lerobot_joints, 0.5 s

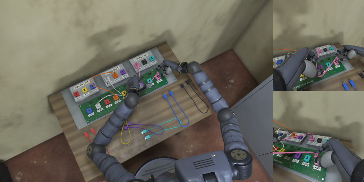R joints 47 23 -32 72 68 -60 19, 671 -93 76, -12 64 -76, 98 20 1, 2, tips 15 35 124, 16 61 125, 7 45 63, -10 43 56, -22 42 51. L joints 52 26 -47 105 35 -76 78, 605 33 154, 11 -55 -83, -98 -20 0, 12, tips 16 -28 125, 15 -67 126, 6 -44 74, -10 -40 66, -21 -39 60. Torso joints 663. Base. Camera 102 250 1489, 33 -12 -94, -28 -96 3
{"right_j1.pos": 47.0, "right_j2.pos": 23.1, "right_j3.pos": -31.7, "right_j4.pos": 72.2, "right_j5.pos": 68.0, "right_j6.pos": -60.1, "right_j7.pos": 19.0, "right_grip.pos": 2, "right_thumb_x.pos": 15.1, "right_thumb_y.pos": 35.4, "right_thumb_z.pos": 124.0, "right_index_x.pos": 15.7, "right_index_y.pos": 60.5, "right_index_z.pos": 125.0, "right_middle_x.pos": 6.6, "right_middle_y.pos": 44.7, "right_middle_z.pos": 62.5, "right_ring_x.pos": -10.0, "right_ring_y.pos": 43.1, "right_ring_z.pos": 56.1, "right_little_x.pos": -21.9, "right_little_y.pos": 41.6, "right_little_z.pos": 50.6, "left_j1.pos": 52.1, "left_j2.pos": 26.1, "left_j3.pos": -46.6, "left_j4.pos": 105.3, "left_j5.pos": 35.0, "left_j6.pos": -76.5, "left_j7.pos": 77.9, "left_grip.pos": 12, "left_thumb_x.pos": 15.7, "left_thumb_y.pos": -28.5, "left_thumb_z.pos": 124.6, "left_index_x.pos": 14.9, "left_index_y.pos": -66.9, "left_index_z.pos": 125.6, "left_middle_x.pos": 6.1, "left_middle_y.pos": -43.7, "left_middle_z.pos": 74.1, "left_ring_x.pos": -10.1, "left_ring_y.pos": -40.2, "left_ring_z.pos": 65.9, "left_little_x.pos": -21.5, "left_little_y.pos": -38.8, "left_little_z.pos": 59.6, "t1.pos": 662.7, "forward.pos": 0.0, "left.pos": 0.0, "turn_left.pos": 0.0}

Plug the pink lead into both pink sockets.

{"right_j1.pos": 46.6, "right_j2.pos": 22.9, "right_j3.pos": -31.7, "right_j4.pos": 71.7, "right_j5.pos": 67.8, "right_j6.pos": -59.5, "right_j7.pos": 18.4, "right_grip.pos": 0, "right_thumb_x.pos": 20.1, "right_thumb_y.pos": 67.5, "right_thumb_z.pos": 108.0, "right_index_x.pos": 22.6, "right_index_y.pos": 26.7, "right_index_z.pos": 106.6, "right_middle_x.pos": 6.5, "right_middle_y.pos": 44.9, "right_middle_z.pos": 63.3, "right_ring_x.pos": -10.1, "right_ring_y.pos": 43.3, "right_ring_z.pos": 56.1, "right_little_x.pos": -21.5, "right_little_y.pos": 41.6, "right_little_z.pos": 50.5, "left_j1.pos": 51.5, "left_j2.pos": 26.7, "left_j3.pos": -46.7, "left_j4.pos": 107.7, "left_j5.pos": 34.9, "left_j6.pos": -77.8, "left_j7.pos": 78.4, "left_grip.pos": 15, "left_thumb_x.pos": 15.2, "left_thumb_y.pos": -27.0, "left_thumb_z.pos": 124.8, "left_index_x.pos": 14.6, "left_index_y.pos": -66.5, "left_index_z.pos": 125.5, "left_middle_x.pos": 6.0, "left_middle_y.pos": -43.9, "left_middle_z.pos": 74.3, "left_ring_x.pos": -10.1, "left_ring_y.pos": -40.3, "left_ring_z.pos": 65.7, "left_little_x.pos": -21.8, "left_little_y.pos": -39.5, "left_little_z.pos": 59.0, "t1.pos": 662.8, "forward.pos": 0.0, "left.pos": 0.0, "turn_left.pos": 0.0}
